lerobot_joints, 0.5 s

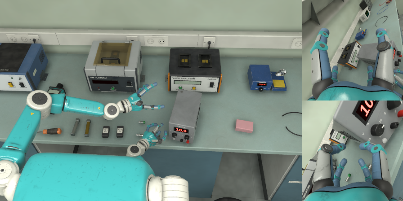R joints 10 -8 -24 78 -81 -61 -87, 528 -202 91, 83 -53 -19, -7 24 -97, 47, tips 0 -30 123, 30 0 123, 0 31 123, -30 0 123. L joints 91 20 -95 86 -25 -30 -145, 532 -180 345, 54 -83 -11, -84 -55 0, 126, tips 0 73 123, 73 0 123, 0 -73 123, -73 0 123. Torso joints 620. Camera -372 -287 1396, 64 9 -76, 8 -100 -5
{"right_j1.pos": 9.7, "right_j2.pos": -8.4, "right_j3.pos": -23.5, "right_j4.pos": 78.4, "right_j5.pos": -81.4, "right_j6.pos": -60.7, "right_j7.pos": -86.7, "right_grip.pos": 38, "right_thumb_x.pos": 0.0, "right_thumb_y.pos": -30.3, "right_thumb_z.pos": 123.2, "right_index_x.pos": 30.2, "right_index_y.pos": 0.0, "right_index_z.pos": 123.2, "right_middle_x.pos": 0.0, "right_middle_y.pos": 30.5, "right_middle_z.pos": 122.7, "right_ring_x.pos": -30.2, "right_ring_y.pos": 0.0, "right_ring_z.pos": 123.0, "left_j1.pos": 90.7, "left_j2.pos": 19.5, "left_j3.pos": -94.8, "left_j4.pos": 85.8, "left_j5.pos": -24.8, "left_j6.pos": -29.6, "left_j7.pos": -145.4, "left_grip.pos": 100, "left_thumb_x.pos": 0.0, "left_thumb_y.pos": 72.6, "left_thumb_z.pos": 123.2, "left_index_x.pos": 72.8, "left_index_y.pos": 0.0, "left_index_z.pos": 123.1, "left_middle_x.pos": 0.0, "left_middle_y.pos": -72.8, "left_middle_z.pos": 123.1, "left_ring_x.pos": -73.2, "left_ring_y.pos": 0.0, "left_ring_z.pos": 123.0, "t1.pos": 620.5}

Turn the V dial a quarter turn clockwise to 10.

{"right_j1.pos": 25.8, "right_j2.pos": -5.8, "right_j3.pos": -24.0, "right_j4.pos": 62.1, "right_j5.pos": -68.3, "right_j6.pos": -65.6, "right_j7.pos": -114.5, "right_grip.pos": 38, "right_thumb_x.pos": 0.0, "right_thumb_y.pos": -29.7, "right_thumb_z.pos": 123.5, "right_index_x.pos": 29.6, "right_index_y.pos": 0.0, "right_index_z.pos": 123.0, "right_middle_x.pos": 0.0, "right_middle_y.pos": 30.6, "right_middle_z.pos": 122.7, "right_ring_x.pos": -29.8, "right_ring_y.pos": 0.0, "right_ring_z.pos": 122.9, "left_j1.pos": 90.7, "left_j2.pos": 19.6, "left_j3.pos": -94.7, "left_j4.pos": 85.8, "left_j5.pos": -24.9, "left_j6.pos": -29.6, "left_j7.pos": -145.4, "left_grip.pos": 100, "left_thumb_x.pos": 0.0, "left_thumb_y.pos": 72.7, "left_thumb_z.pos": 123.1, "left_index_x.pos": 72.8, "left_index_y.pos": 0.0, "left_index_z.pos": 123.1, "left_middle_x.pos": 0.0, "left_middle_y.pos": -72.8, "left_middle_z.pos": 123.1, "left_ring_x.pos": -73.0, "left_ring_y.pos": 0.0, "left_ring_z.pos": 122.5, "t1.pos": 620.2}
